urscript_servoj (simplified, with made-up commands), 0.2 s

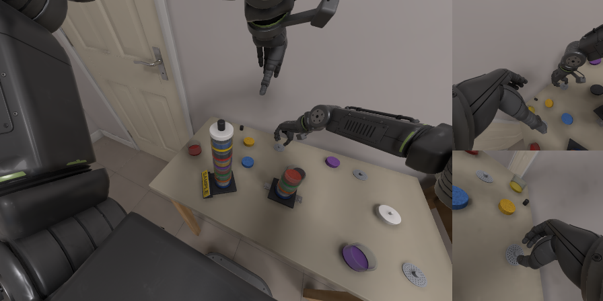R joints 98 12 -118 65 122 -35 -22, 623 25 43, 0 0 -100, 49 87 0, 24, tips 13 21 105, 20 58 105, 5 58 106, -8 34 55, -18 33 50. L joints 147 34 -116 108 102 -71 68, 483 102 332, 0 0 -100, -100 -1 0, 81, tips 13 10 103, 18 -89 104, 3 -90 105, -11 -90 102, -24 -88 86. Torso joints 621. Base. Camera 124 35 489, 59 29 -75, 44 -90 0
right: servoj([1.7101, 0.2170, -2.0533, 1.1346, 2.1340, -0.6089, -0.3773])
right: rq_move(178)
right: set_thumb([0.013, 0.021, 0.105])
right: set_index([0.020, 0.058, 0.105])
right: set_middle([0.005, 0.058, 0.106])
right: set_ring([-0.008, 0.034, 0.055])
right: set_little([-0.018, 0.033, 0.050])
left: servoj([2.5727, 0.5937, -2.0324, 1.8838, 1.7807, -1.2470, 1.1945])
left: rq_move(0)
left: set_thumb([0.013, 0.010, 0.103])
left: set_index([0.018, -0.089, 0.104])
left: set_middle([0.003, -0.090, 0.105])
left: set_ring([-0.011, -0.090, 0.102])
left: set_little([-0.024, -0.088, 0.086])
set_torso([0.621])
set_base([0.000, 0.000, 0.0000])

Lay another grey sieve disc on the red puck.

right: servoj([1.7121, 0.2193, -2.0549, 1.1400, 2.1324, -0.6069, -0.3748])
right: rq_move(179)
right: set_index([0.020, 0.057, 0.105])
right: set_ring([-0.008, 0.034, 0.056])
set_base([0.000, 0.000, -0.0001])
